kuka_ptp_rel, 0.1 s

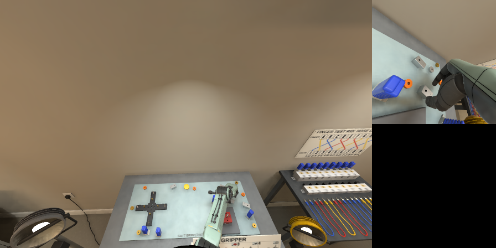R joints 23 16 61 -26 -42 11, 597 -284 67, -15 -28 -95, 89 -45 -1, 21, tips 20 28 149, 20 84 150, 8 52 89, -13 49 79. Torso joints 834. Base. Camera 118 5 1069, 80 5 -60, 7 -100 0

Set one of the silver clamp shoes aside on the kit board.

PTP_REL {A1 0.02, A2 0.05, A3 -0.14, A4 -0.02, A5 0.08, A6 0.03}
GRIP(22.3)
